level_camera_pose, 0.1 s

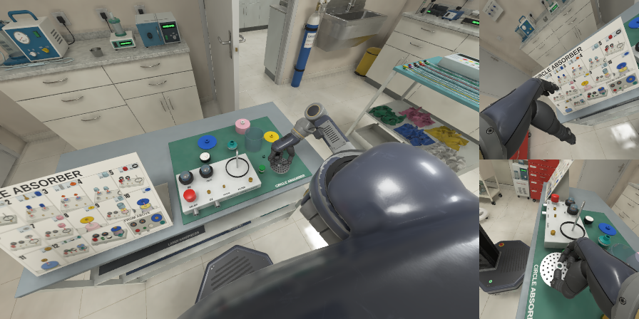R 167 554 372, 0 91 -42, -100 0 -1, 5, tips 18 32 106, 18 61 108, 6 44 66, -10 41 59, -21 40 54. L -464 320 -11, 0 100 0, 50 0 -86, 96, tips 15 12 123, 21 -106 124, 4 -106 125, -13 -107 122, -28 -104 102. Base. Head -30 54. Camera 629, 0 81 59, 100 0 0
R542639343500591458400500499005t500500500i500500500m500500500r500500500l500500500 L384580247500600500550500414096t500500500i500500500m500500500r500500500l500500500 B500500500 E500500

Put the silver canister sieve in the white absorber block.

R532628343500591458400500499001t500502498i501496499
